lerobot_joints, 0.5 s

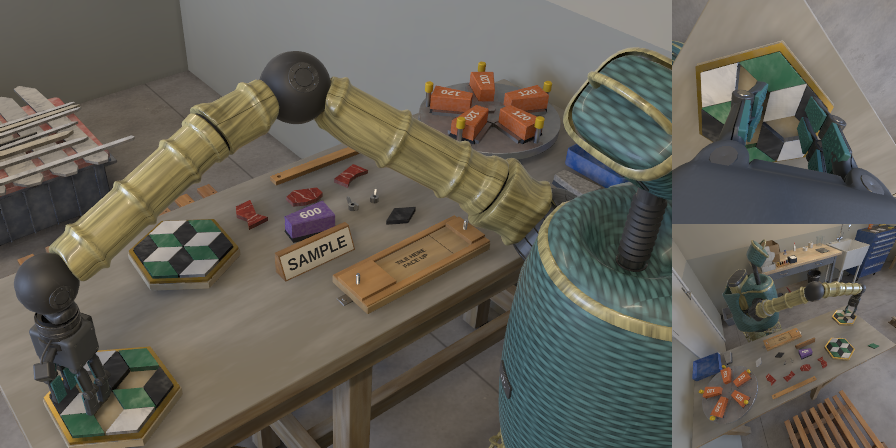R joints 122 13 46 75 -47 -70 -22, 879 -30 60, 0 0 -100, 89 -46 0, 52. Torso joints 485. Base. Camera 526 816 1039, -5 -79 -62, -100 7 0
{"j1.pos": 122.4, "j2.pos": 12.8, "j3.pos": 45.8, "j4.pos": 74.9, "j5.pos": -47.2, "j6.pos": -69.6, "j7.pos": -21.5, "grip.pos": 46, "t1.pos": 484.6, "forward.pos": 0.0, "left.pos": 0.0, "turn_left.pos": 0.0}

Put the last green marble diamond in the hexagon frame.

{"j1.pos": 122.8, "j2.pos": 16.4, "j3.pos": 44.6, "j4.pos": 69.0, "j5.pos": -46.2, "j6.pos": -74.5, "j7.pos": -23.3, "grip.pos": 58, "t1.pos": 484.1, "forward.pos": 0.0, "left.pos": 0.0, "turn_left.pos": 0.0}
